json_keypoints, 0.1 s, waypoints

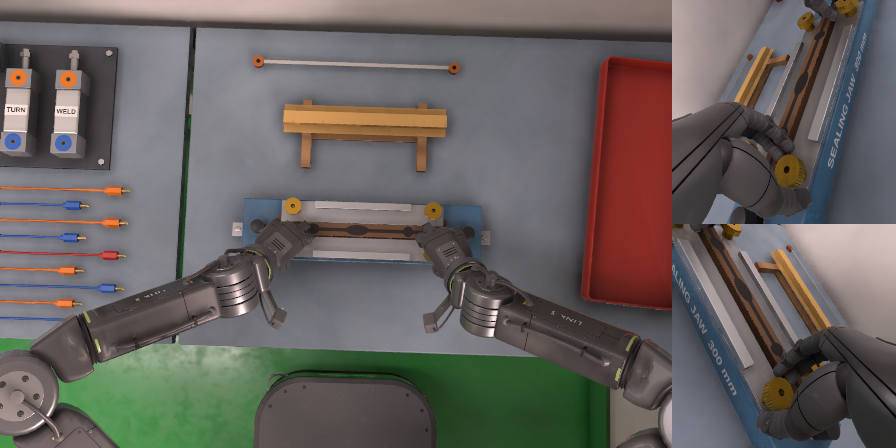R 484 -124 69, -2 -1 -100, 90 44 -2, 35, tips 12 16 105, 20 63 106, 5 63 106, -8 34 56, -18 33 50. L 485 104 70, -1 1 -100, -77 64 2, 35, tips 13 -15 105, 20 -63 106, 5 -63 105, -8 -34 55, -18 -33 50. Base. Camera 403 25 1240, 11 1 -99, 3 -100 0
{"right": {"points": [486.2, -123.4, 188.7, 459.4, -136.6, 69.3, 508.6, -112.3, 68.2], "thumb": [12.4, 15.8, 104.9], "index": [19.8, 63.1, 105.6], "middle": [4.7, 63.2, 105.5], "ring": [-7.9, 33.9, 55.7], "little": [-18.3, 32.5, 49.7]}, "left": {"points": [486.7, 102.9, 189.6, 463.8, 122.1, 70.1, 506.5, 86.7, 69.1], "thumb": [12.7, -15.2, 104.8], "index": [20.1, -63.4, 105.6], "middle": [5.4, -63.2, 105.5], "ring": [-8.1, -34.1, 55.2], "little": [-17.5, -32.5, 50.0]}, "base": [0.0, 0.0, 0.000]}

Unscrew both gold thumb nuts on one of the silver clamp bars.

{"right": {"points": [487.8, -125.5, 191.0, 459.5, -124.0, 71.1, 515.0, -127.6, 70.9], "thumb": [12.2, 15.8, 104.9], "index": [19.8, 63.4, 105.5], "middle": [4.7, 62.8, 105.5], "ring": [-7.9, 34.0, 55.8], "little": [-18.2, 32.5, 49.7]}, "left": {"points": [488.4, 103.0, 190.0, 478.1, 130.1, 70.2, 498.6, 77.7, 69.8], "thumb": [13.4, -15.2, 104.8], "index": [20.3, -64.3, 105.5], "middle": [5.3, -64.0, 105.4], "little": [-17.3, -32.5, 50.1]}, "base": [0.2, -0.3, 0.000]}
